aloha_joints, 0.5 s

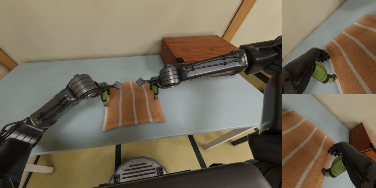R joints 112 41 -119 124 57 -67 94, 457 -133 44, -1 0 -100, 100 0 -1, 61, tips 15 9 124, 21 85 125, 4 85 125, -12 85 121, -27 87 110. L joints 53 34 -51 125 34 -106 62, 450 122 44, 0 0 -100, -100 -1 0, 62, tips 15 -9 124, 21 -85 125, 4 -85 125, -13 -85 122, -28 -88 109. Torso joints 259. Base. Head -8 49. Camera 99 -11 465, 65 -9 -76, -14 -99 0
[0.925, 0.589, -0.895, 2.188, 0.601, -1.846, 1.087, 0.64, 0.015, -0.009, 0.124, 0.021, -0.085, 0.125, 0.004, -0.085, 0.125, -0.013, -0.085, 0.122, -0.028, -0.088, 0.109, 1.954, 0.711, -2.075, 2.172, 0.987, -1.164, 1.636, 0.64, 0.015, 0.009, 0.124, 0.021, 0.085, 0.125, 0.004, 0.085, 0.125, -0.012, 0.085, 0.121, -0.027, 0.087, 0.110, 0.259, 0.000, 0.000, 0.000, -0.140, 0.856]

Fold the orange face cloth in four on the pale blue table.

[0.919, 0.580, -0.904, 2.189, 0.589, -1.847, 1.094, 0.65, 0.015, -0.008, 0.124, 0.021, -0.085, 0.125, 0.004, -0.085, 0.125, -0.012, -0.085, 0.121, -0.028, -0.088, 0.109, 1.939, 0.696, -2.072, 2.172, 0.973, -1.169, 1.656, 0.64, 0.015, 0.008, 0.124, 0.021, 0.085, 0.125, 0.005, 0.086, 0.125, -0.013, 0.085, 0.122, -0.027, 0.087, 0.110, 0.259, 0.000, 0.000, 0.000, -0.139, 0.856]
